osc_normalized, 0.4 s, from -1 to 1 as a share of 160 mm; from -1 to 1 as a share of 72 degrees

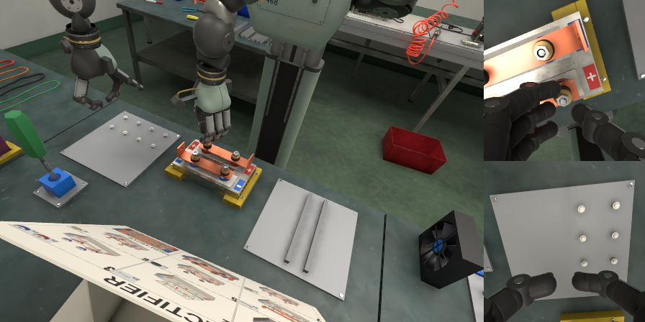R 554 -304 127, 1 0 -100, -100 1 -1, 13, tips 0 -16 129, 23 102 129, 0 14 130, -23 101 130. L 483 -47 108, 1 -3 -100, -42 -91 2, 15, tips 0 16 145, 23 -13 146, 0 -16 147, -23 -13 146. Base. Camera 903 200 517, -66 -23 -72, -44 89 12

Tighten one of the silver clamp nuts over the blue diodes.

[0.000, 0.000, 0.000, 0.000, 0.000, 0.000, 0.80, 0.000, 0.000, 0.000, 0.000, 0.000, 0.000, 0.000, 0.000, 0.000, 0.000, 0.000, 0.000, 0.054, 0.003, 0.018, -0.002, 0.007, 0.709, 0.79, 0.000, 0.000, 0.000, 0.000, -0.006, 0.001, 0.000, 0.004, -0.006, 0.000, -0.006, 0.003, 0.000, 0.000, 0.000]
